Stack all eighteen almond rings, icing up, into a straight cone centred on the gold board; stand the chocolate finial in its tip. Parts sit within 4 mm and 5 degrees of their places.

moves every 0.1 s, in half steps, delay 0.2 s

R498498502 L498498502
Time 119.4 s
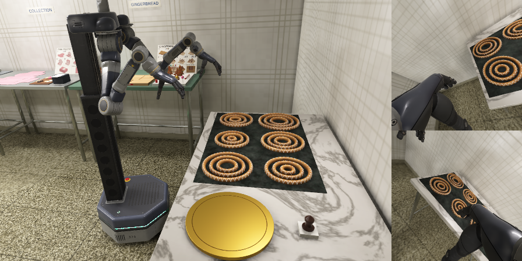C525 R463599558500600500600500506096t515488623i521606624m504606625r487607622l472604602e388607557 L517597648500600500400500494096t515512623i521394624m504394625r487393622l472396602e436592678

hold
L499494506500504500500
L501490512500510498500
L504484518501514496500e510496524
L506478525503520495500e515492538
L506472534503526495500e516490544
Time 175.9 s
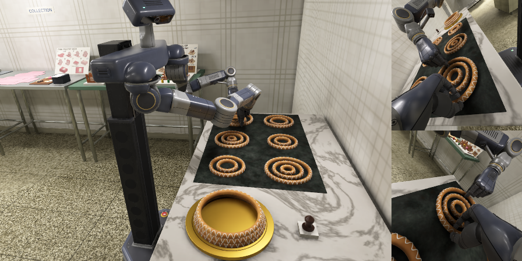C525 R553649579500600500487500599001t515536624i516560626m507545564r490542557l478541552e519596488 L547649622500600500487500599001t515463625i516440626m507455564r490458557l478459552e475616640

R485490424500504500500e502504418 L487488425e498512492
R481494406500504500500e493514405 L485494409500504500500e500520484
R477496399500504500500e482516402 L483496399500504500500e506524480
R475500397500504500500e475516401 L483498397500504500500e510522479
R475500397500506500500e468516407 L483500399500506500500e516522480
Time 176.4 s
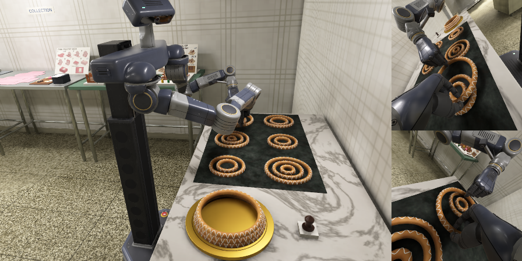C525 R550644563500600500489500599001t515537624i515560626m507545564r490542557l478541551e519596469 L545645607500600500489500599001t515463624i516440626m507455563r490458557l478458551e474618638

R475500397498506502500e461516410 L483500399498506500500e522520481
R475498397498506502500e454514416 L483498397498506500500e529516481
R475498397498506500500e449512419 L485498397500506500500e535514482
R475500397498506500500e441510423 L485500397500506498500e543512480
R475500397500506502500e436510428 L485500397500508498500e548510477
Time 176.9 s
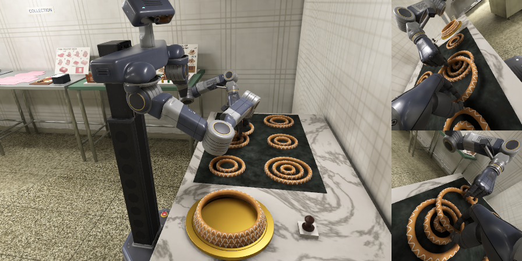C525 R544644535500600501495499600001t515537624i515560626m507545564r490542557l478541551e509601443 L541644579499600500494500600001t515463624i516440626m507455563r490458557l478458551e479624633

R475500397500506502500e432508434 L485498397500508500500e555506473
R475500397498506500500e427506441 L485498397500506500500e561504470
R475498397498506500500e426506447 L485500397500506500500e564502467
R475498399498508500500e423504452 L485500399500508500500e569500460
R475500399498508500500e423502458 L485500399500508498500e569498453
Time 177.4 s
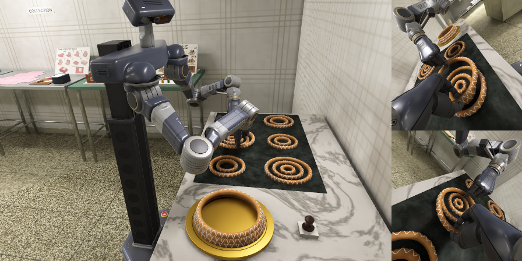C525 R537645507500600501501499600001t515537624i515560626m507545564r490542557l478541551e490604423 L537644551500600500501500600001t515463624i516440626m507455563r490458557l478458551e493626626

R473500399500506502500e422500464 L487500398498508498500e570494449
R475498399500506500500e423498470 L487500398498508500500
R475498399498508500500e427496478 L487500396500508500500
R475498399498508500500e430496483 L487500396500508498500
R475498399498508502500e438496488 L485498399498506498500
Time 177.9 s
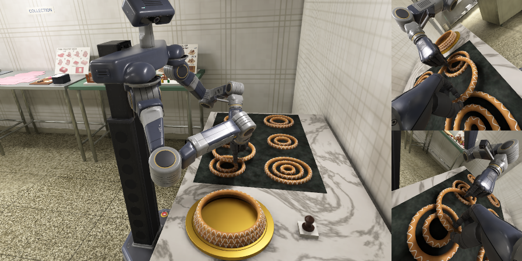C525 R530644479500600501508499600001t515537624i515560626m507545564r490542557l478541551e467605412 L534644523499600500508500600001t515463624i516440626m507455563r490458557l478458551e512624613

R475498399498508502500e444492490 L485496399498506498500
R473490401498508500500e448484489 L487490398500508498500
R474480403498506500500e457480489 L488480400500508500500
R478460411498506500500i501490497r499501499e469472489 L487460409498506500500
R479446419500506500500e477466487 L489446416498506498500
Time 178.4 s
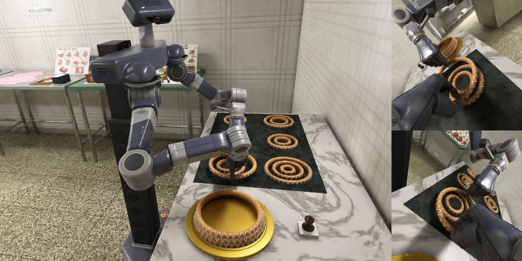C525 R523644451500600500516500599001t515537624i515560626m507545564r490542557l478541551e449603408 L530644494500600501516499599001t515463624i516440626m507455563r490458557l478458551e528618591

R478454415500506500500e481470490 L489456414500506498500
R477472407498506500500e482478494 L486474405500506500500
R476490403498506500500e488480494 L485488399498506500500
R475498401498506502500e492478494 L485496399498506498500
R475500401498506500500e501480494 L485500399
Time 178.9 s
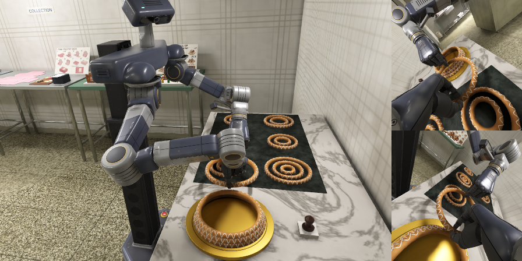C525 R518633425500600500522500598001t515537624i515560626m507545564r490543556l478542551e441596406 L527634469500600501522499598001t515463624i516439626m507455563r490458557l478458551e536606567

R478502402498506500500e507482494 L485502399500504498500
R478502404498504500500e515478493 L484502403498506498500
R480500410498504500500e523476491 L485500407498504500500
R481500426e525480492 L489500425
R486500446e525484494 L491500445498502498500
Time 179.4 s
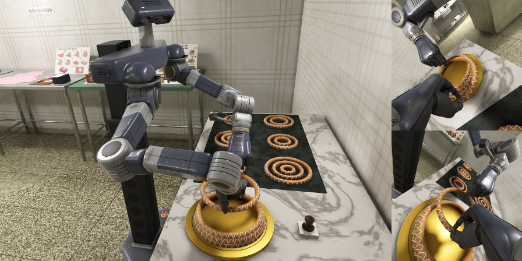C525 R511634398500600501527499596001t515537624i515560626m507545564r490543556l478542551e441591404 L523634440500600501527500596001t515463624i516439626m507455563r490458557l478458551e530597541

R491498469 L495500468
R497496486498502500500 L497498486
hold
R498498502
hold
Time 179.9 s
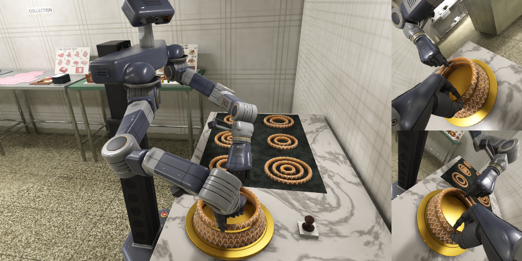C525 R508634384500600500528500596001t515537624i515560626m507545564r490543556l478542551e445587403 L521634426500600500528500596001t515463624i516440626m507455563r490458557l478458551e521591527

Lt502493498r500499499
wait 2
R497498505
R497498507 L498498509
hold
R499496504
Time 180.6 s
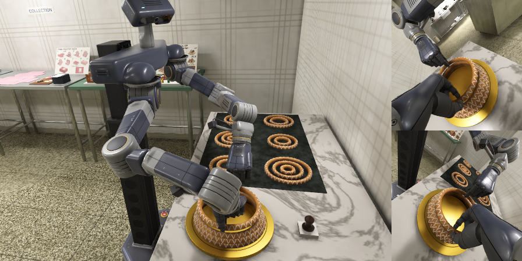C525 R508634384500600500529500596001t515537624i515560626m507545564r490543556l478542551e445587403 L521634426500600500528500596001t516463624i516440626m507455563r490457556l478458551e521591527

hold
hold
R498508502 L501508504
R500518502 L501518504
R500518502 L499518504
R498510502 L498510502
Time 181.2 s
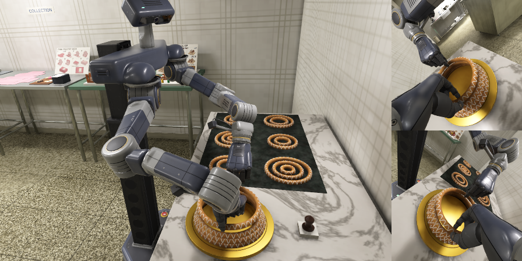C525 R509635384500600500529500596001t515537624i515560626m507545564r490543556l478542551e445588403 L521635427500600500528500596001t516463624i516440626m507455563r490457556l478458551e522592528

hold
R498500502 L499502504
hold
hold
R498498502t500506499i501492498 L499500504t500495499i500507498
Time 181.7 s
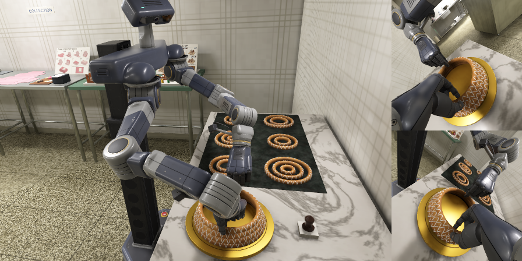C525 R509638384500600500529500596001t515537624i515560626m507545564r490543556l478542551e445589404 L521638427500600500528500596001t516463624i516440626m507455563r490457556l478458551e521593528

Rt500502499i500497499 L499498504t500498499i500502499
R498496502t500499500i500501500 Lt500501500i500499500
R498494502t500498500i500502500 L498496502t500502500i500498500
R498490502t500497500i499503500 L498490502t500504500i500497500
R498482502t500496500i499504500 L498482502t501505500i500496500
R498470502t500493500i500505500m500500502r500499502l500499502 L498470502t500507500i500496500m500502503r500501502l500501501
R499462506m500499507r500498507l501498506 L499462506m500501503r500502506l500502505
R510460516i500501499e507478494 L507458515m500501507r500500505l500501504
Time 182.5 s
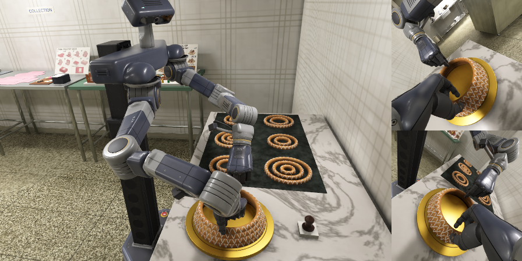C525 R509637384500600500529500596005t515534625i515563626m507545564r490543556l478542551e445589403 L522637427500600500528500596005t516466624i516436626m507455563r490457556l478458551e521592528

R525462527500498500500m500500503r500499503l500500502 L523460528m500500505r500501503
R546472547m499500502r500500502l500500502 L544472547r500500502l500500502
R564484565m499500502r500500502 L560486564500498500500i499501499m500500502r500500502e540504548
R572492572500498500500l501499503 L567494571m500500502r500500502e539506555
R572496572m500500502r500500502 L567498571500498500500m499500502r500500502l501500502
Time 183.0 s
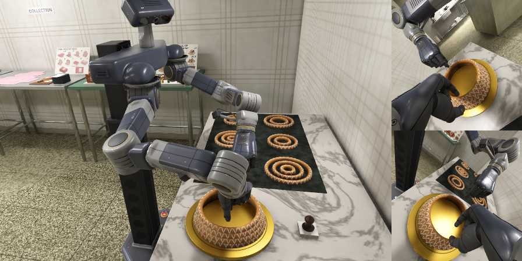C525 R514627390500600500528500596013t515527625i515566625m507544570r490540563l478540557e447585403 L527627432500600500528500596012t516472624i516433626m507457570r490459562l478460556e526590532

R569498570500498498500m500500502 L565498569m499500502r500500502
R567498571m500500502e555502506 L563498568502498502500m500500502r500500502
R567498571502498500500m500500502e559498509 L565498567r500501501l500501501
R569498570500498500500e562496512 L567500569500498500500
R571502570500498498500e563498516 L565502569500496500500
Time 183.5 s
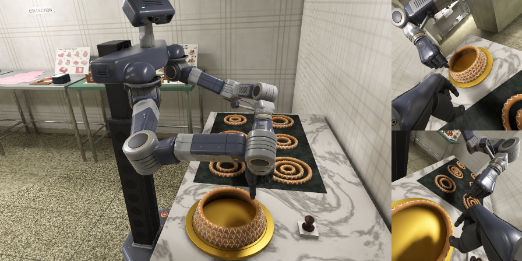C525 R533626407500600500526500596012t515527625i515567625m506543573r490540566l479539560e460586404 L544626449500600499526501596012t516472624i515434625m506457573r490459565l479460558e535593548

R569508570500496498500e568502521 L565508569
R567518569e567506526 L565518567500498500500
R565528567e564508529 L562528564
R562540564500498498500 L557540561500498500500
R559548560 L555550559
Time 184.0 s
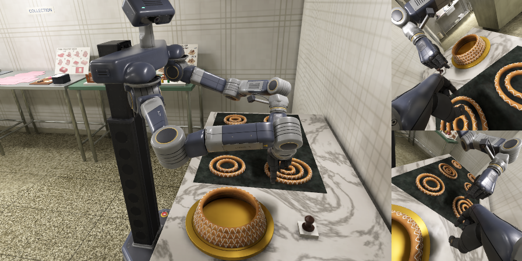C525 R553627426499600500524500597012t515527625i515567625m506543574r490540566l479539560e477586409 L563627467500600500524500597012t516472624i515434625m507457574r490460566l478461559e539595560

R557552559 L554552557502498498500
R554548555500498500500 L551548554
R543538546 L543538546500498500500
R532526534 L531528536
R519514520 L517516523
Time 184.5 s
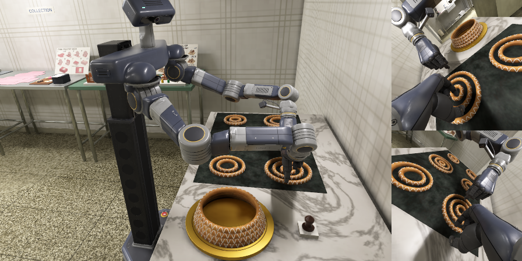C525 R571641444499600500522500598012t515527625i515567625m506543574r490540566l479539560e493591420 L581641485500600500522500597012t516472624i515434625m507457574r490460566l478461559e539600567

R507506513 L507506511
L501500504
R498500502
hold
hold
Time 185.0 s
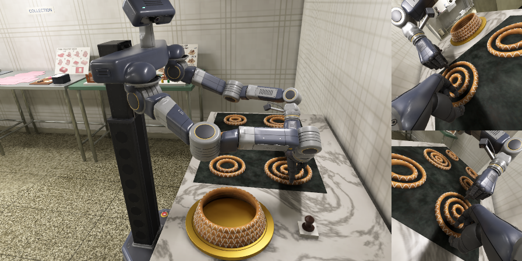C525 R577646449499600500522500598012t515527625i515567625m506543574r490540566l479539560e498592425 L586646490500600500522500598012t516472624i515434625m507457574r490460566l478461559e539600567

hold
hold
hold
L496498501
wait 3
R497512503t500505500i500496500 L497514503t499495500i500504500
R497524503e506504507 L496526501
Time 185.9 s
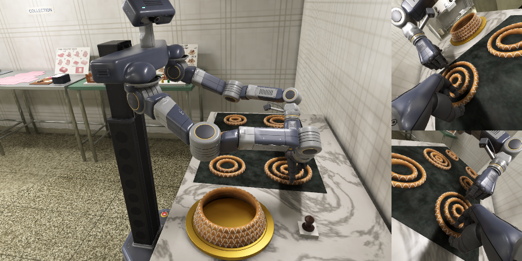C525 R577646449500600500522500598012t515527625i515567625m506543574r490540566l479539560e499592425 L586646490500600500522500598012t516472624i515434625m507457574r490460566l478461559e539600567

R497524503t500505500i500496500 L496526501t500495500i501504500
R498516500t500505500i500496500 L498518502t500495500i500504500
R498508500t500505500i501496500 Lt500495500i500504500
R498502502t500505500i501495500 L497502503t500495500i500504500
Rt500505500i500501500 Lt500494500i500499500
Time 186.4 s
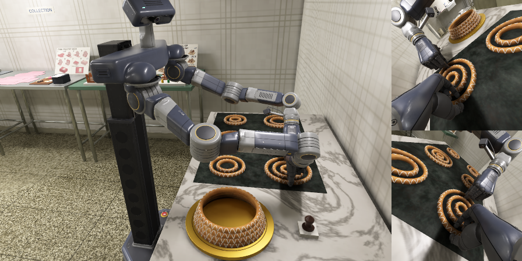C525 R577651449499600500522500598004t515533625i515562625m506543574r490540566l479539560e499593425 L586651489500600500522500598004t515466625i516438625m507457574r490460566l478461559e538602567

Rt500504499i500497499 Lt501495498i501504498
Rt501508497i501493498m500500497r500500498l500501498 Lt501492496i502509497m500500497r500500497l501499498
Ri501491498r500500497l501500497 Lt501492497
Rt500509497i501491497m500500497l501500497 Li501508498m500500497r500500497l501499497
Rm500500497r500500497l501500497 Lm500500497r500500497
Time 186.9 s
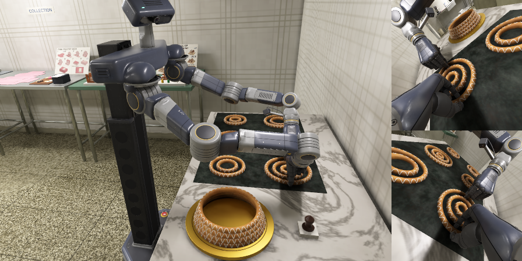C525 R577651449500600500522500598001t515536625i516561626m506543574r490540566l479539560e499593426 L586651490500600500522500598001t515464625i516439625m507457574r490460566l478461559e538602566

Ri501492498m500500497r500500497 Lm500500497r500500497l500500498
Rm500500497l500500498 Lm500500497r500500497l500500498
Rm500500497r500501497l500500498
Lm500500497r500499497l500499498
Rm500500497r500501497l500501498
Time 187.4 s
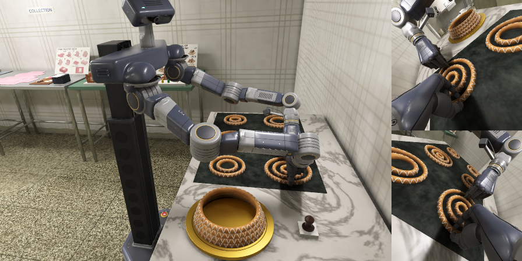C525 R577651449500600500522500598001t515536625i516559626m506544569r490540561l479539555e499593426 L586651489500600500522500598001t515464624i516440625m507456568r490460560l479460555e538602566

R496500501 L497500503
R498494500 L496496501m500499498r499499499l500499498
R498486500m500501498r500501499l500501499 L496488501e505488503
R496478501 L496478501
R489472496 L491470496r500499499
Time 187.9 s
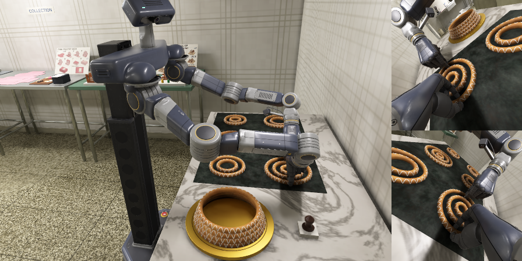C525 R577651449499600500522500598001t515536625i516559626m506544565r490541557l478540552e499593425 L586651489500600500522500598001t515464624i516440625m507456565r490459557l478459552e538602567

R478472486 L480472486
R462480468 L462480470
R444490451500502500500 L446488451500502500500
R431494440e437504457 L433494439
R425492433e433500460 L427494432500502500500
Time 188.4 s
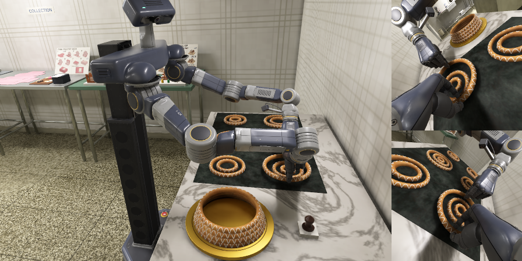C525 R574645446500600500522500598001t515536625i516559626m507545564r490542557l478541552e494592421 L583645487500600500521500598001t515464625i516440625m507455564r490458556l478458551e539600567

R426484435500502500500e437500465 L428484434500502500500
R429472438e438492469 L432472437
R436452445500502500500 L438452444498502500500
R441438450 L443438449498504500500
R437446447500502502500 L440444446
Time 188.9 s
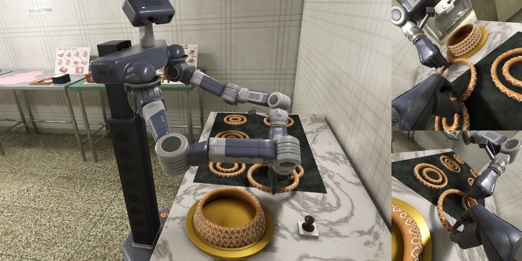C525 R553641427500600500524500597001t515536625i516559626m507545564r490542557l478541552e475592409 L563642467500600500523500597001t515464625i516440625m507455564r490458556l478458551e537601560

R431462440 L435462439500502500500
R428480434500502500500e448488487 L430480434500502500500e484478446
R425492433500504500500e446490490 L429492432500502500500e479480445
R424500435e451494493 L427500432500504500500
R426502435e458498497 L428500434
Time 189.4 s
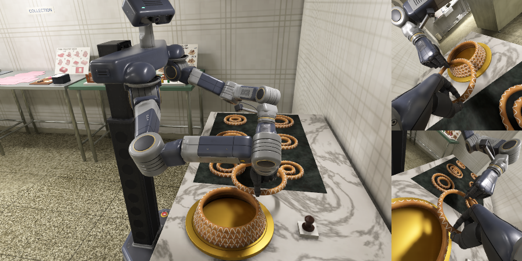C525 R535630410501600500526500597001t515536625i516559626m507545564r490542557l478541551e459588404 L546630451500600500526500597001t515464625i516440625m507455564r490458556l478458551e535595547

R428500436498502502500e463494498 L430500436498502498500
R431500440e469492499 L433502439
R441500450500502500500e477494499 L443500449
R457500465e485494499 L457498465
R475500481 L475500481
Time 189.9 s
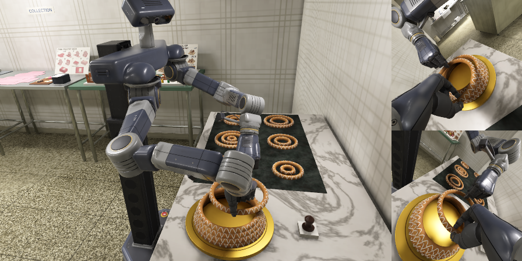C525 R515630392500600500528500596001t515536625i516559626m507545564r490542557l478541551e447587403 L527631432500600500528500596001t515464625i516440625m507455564r490458556l478458551e526591532

R488498492 L488500492
R494498499 L496498499
hold
hold
R498498502
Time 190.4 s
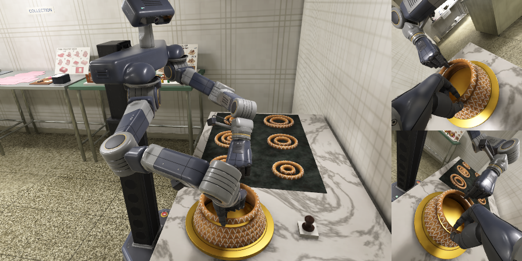C525 R509631386500600501528499596001t515536625i516559626m507545564r490542557l478541551e444586403 L521631426500600500528500596001t515464625i516440625m507455564r490458556l478458551e521590526

L497500503
R498508502 L497508503
R499516504 L497516505
R499516504 L499516504
R498510502 L498510502
R498504502 L497504503
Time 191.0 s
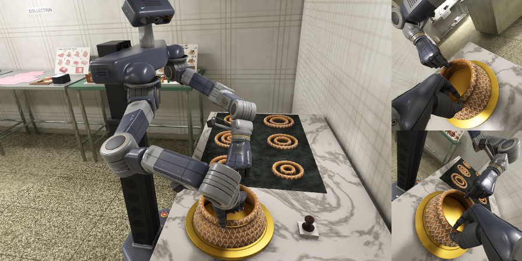C525 R509633386500600500528500596001t515536625i516559626m507545564r490542557l478541551e444587403 L521633426500600500528500596001t515464625i516440625m507455564r490458556l478458551e521591527

L497500503500502500500
Rt502509497
hold
Rt501507498i501494498 Lt501494498i501505499
Rt500502499i500498499 Lt500498499i500502499
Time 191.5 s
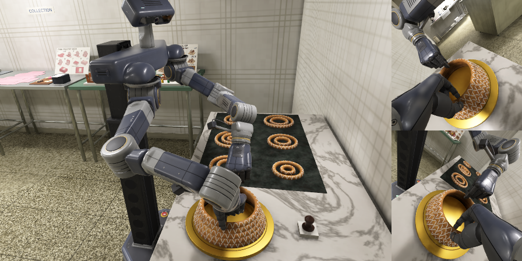C525 R509634386500600500528500596001t515536624i516559626m507545564r490542557l478541551e444588403 L521634425500600500529500596001t515464625i516440625m507455564r490458556l478458551e520591526

R498498502t500499500i500501500 L499498504t500501500i500499500
R498496502t500498500i500502500 Lt500502500i500498500
R498494502t500497500i500503500 L498496502t500503500i500497500
R498488502t500496500i499504500 L498488502t500504500i500496500
R497482503t500494500i499505500m500500502r500498503l500499502 L497480503t500507500i499495500m500499503r500501502l501502502
R497472505m500499507r500498506l501498505 L499472504t500505500i499497500m500500504r500502506l500501503
R499462506m500500505l500500504 L499464506r500500505l500502506
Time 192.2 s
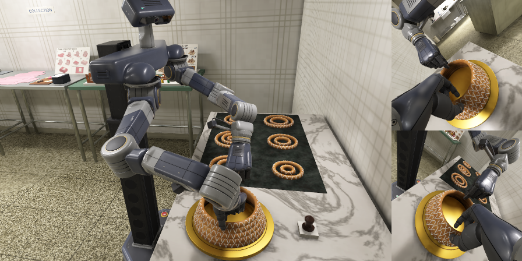C525 R509633385500600500528500596008t515531625i515564626m507545564r490542557l478541552e444587403 L521633425500600500529500596008t515469625i516436625m507455564r490458556l478458551e521591526

R502458520m500500502l500500502e497480497 L501458522m500503505r500500503l500501504
R505460542m500500502r500500502l500500502e487476497 L503460542500498500500m499502505r500500502l500500502
R510472572500498500500r500500502e479482499 L508472572r500500502l501500502
R516484597500496500500r500500502e478500503 L510486598500496500500m500500502r500500502
R517494609500496500500m500500502r500500502l500500502e484512504 L512496608m500499502r500500502l500500502
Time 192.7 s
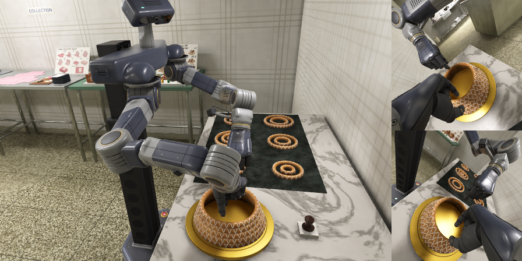C525 R510623392500600500528500596013t515527625i515567626m507544570r490540563l478540557e442583403 L521624431500600500528500596012t515473625i515433625m506458571r490459563l478460557e525589530

R517496609500496500500e493518504 L512498608500496502500r500500502l500500501
R518498607502496500500m499500502e502516502 L510498606502496502500e531526589
R518498605502496500500m499500502l501500501e513514501 L510500606502496502500m500499501r500501501
R518500607502496500500m500500502e518512500 L510502608502496502500
R518502607500494498500e522510499 L510502608502496500500
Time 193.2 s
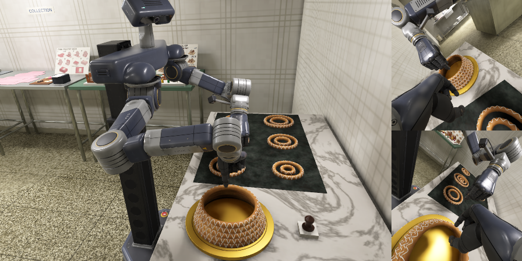C525 R515622420500600500524500597013t515527625i515567626m506544572r490540566l478540559e438585403 L525622460500600499524501597013t515473625i515433625m506457573r490459565l478461559e537598555

R518506607500494500500m500500501e537522502 L510506606502496500500
R518508607502494500500e546526504 L510510606502494502500
R518514605502494500500e548518503 L511516604500494502500
R518518605e552512504 L511520604500494500500
R518522605500496498500e557516508 L509524605502496500500
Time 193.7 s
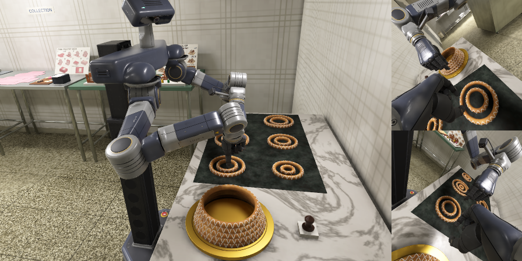C525 R521624449499600500519500598013t515527625i515567626m506543574r490540566l479539560e446589404 L528624489500600500519500598013t515473625i515433625m506456574r490460566l478461559e537607581

R517524603500494498500e564514510 L509526603502496502500
R517526603502494500500e569514515 L511528602502496502500
R517526603502494500500e574510520 L511528602502494500500
R517526603500494498500e578510525 L511526602500494500500
R517526601500496498500e579510531 L511526602500496502500
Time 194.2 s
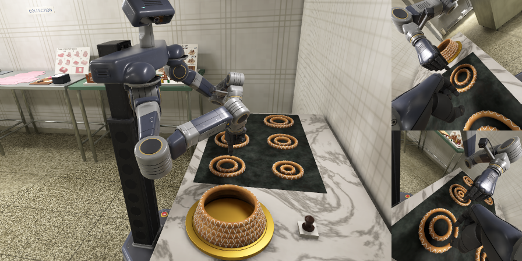C525 R526631478499600500514500599013t515527625i515567626m506543574r490540566l479539560e463592406 L532631517500600500514500599013t515473625i515433625m506456574r490460566l478461559e525617605

R517526601502496500500e581510539 L511528600502496502500
R517528601502496500500e581512547 L511530600502496500500
R516530597e573512549 L510532598
R515532591500498498500e567512552 L510532590502498500500
R511530573e552512548 L508528572
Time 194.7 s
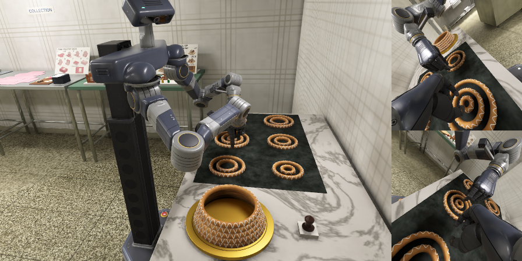C525 R531639506499600500509500600013t515527625i515567626m506543574r490540566l479539560e486595416 L535639545500600499509501600013t515473625i515433625m506456574r490460566l478461559e502626622

R508524554502498498500e535512537 L506524554500498502500
R505514530 L503516532
R501506512 L499506515
R500502502 L499500504502500500500
R498500500500500500500 L498500500
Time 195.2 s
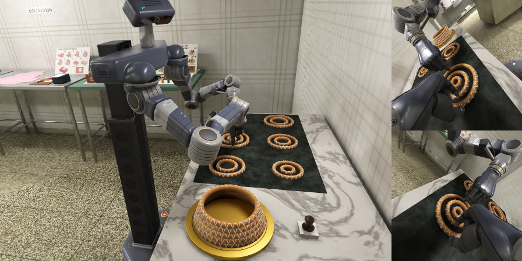C525 R534645521500600500508500600013t515527625i515567626m506543574r490540566l479539560e498597427 L537646560500600499508501600013t515473625i515433625m506456574r490460566l478461559e487629626

hold
hold
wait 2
R499500496 L499498496
R499500494
hold
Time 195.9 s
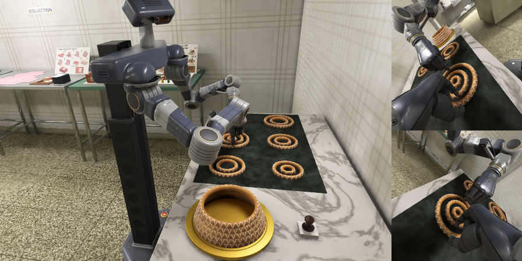C525 R534646522500600500508500600013t515527625i515567626m506543574r490540566l479539560e499597427 L537646561500600500508500600013t515473625i515433625m506456574r490460566l478461559e487629626

L498500498
hold
hold
R498514500t500506500i501494500 L498512502t500494500i500505500
R498526500 L498526502
R498526500t500505500i501494500 L498526500t500495500i501505500
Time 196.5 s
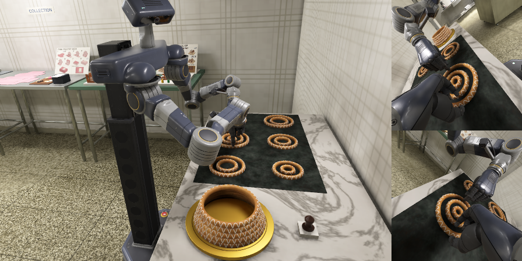C525 R534646521500600500508500600013t515527625i515567626m506543574r490540566l479539560e498598427 L537646560500600500508500600013t515473625i515433625m506456574r490460566l478461559e487629626

R498518498t500505500i500494500 L498518498t500495500i501505500
R498510498t500505500i500494500 L498510498t500495500i501504500
Rt500503500i500499500 L498504498t500495500i500499500
Rt501504498i501494498l500500499 Lt500497499i500503499
Rt501508497i502490496m500500497r500500497l500500497 Lt501494498i501508498m500500498r500500498l501500499
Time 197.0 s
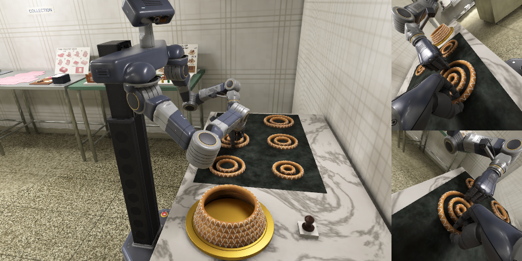C525 R534651521500600500508500600002t515534625i516559626m506543574r490540566l479539560e497601428 L537651560500600500508500600003t515466625i516439626m506456574r490460566l478461559e484631624

Lt501492497i501510497m500500497r500500497l501500497
Rt501509497m500500497r500500497l501500497 Lm500500497r500500497
Rm500500497r500500497 Lt501492497m500500497r500500497l500500498
Rt501508498m500500497r500500497l500500498 Lm500500497r500500497l500500498
Lm500500497r500500497l500500498
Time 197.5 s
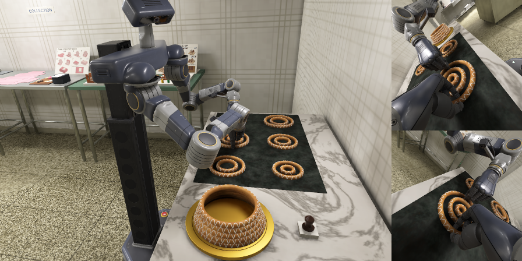C525 R534651521500600500508500600001t515535624i516558626m506544571r490540562l479540556e497601428 L537651560500600500508500600001t515465624i516441625m506456571r490460563l479460556e485631624

Rm500500497r500500497l500500498
Li501508498m500500497r500499497l500499498
Rm500500497r500501498l500501498
R498502498
R498500498m500501498l500501499 L498500500m500500497r500499499l500499499
R498496498m500501498r499501499l500501499 L498496500
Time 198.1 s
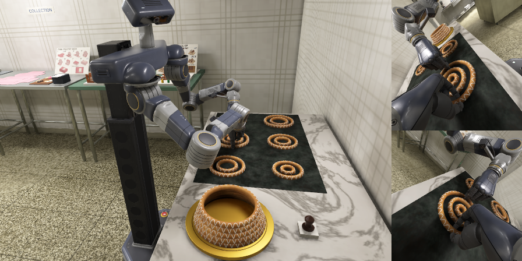C525 R534651521500600500508500600001t515535624i516558626m506544566r490540558l479540553e497601428 L537651560500600500508500600001t515465624i516441625m507456566r490459558l478459553e485631624

R498488498 L498488500
R499478496 L498478498r499499499l500500499
R499474488r500502499 L498474490
R499474476e490484482 L501476475
R503482450500502500500e472486467 L505482450500502500500
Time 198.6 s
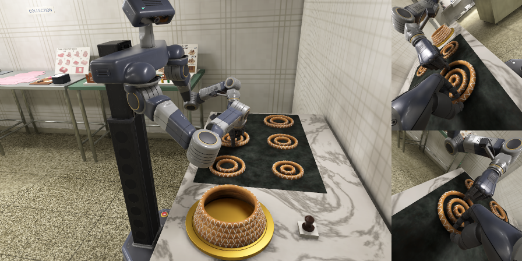C525 R534649521500600500508500600002t515535624i516558626m506545564r490541557l478541552e498600427 L537649560500600500508500600001t515465624i516441626m507456564r490458557l478459552e486630625

R505490423e456492459 L507490424
R503496407500502500500 L507496406500502500500
R502498399500504500500 L507498398502504498500
R499498396500504500500 L505498396500504498500
R497498396500504500500e437496467 L503500397500504498500
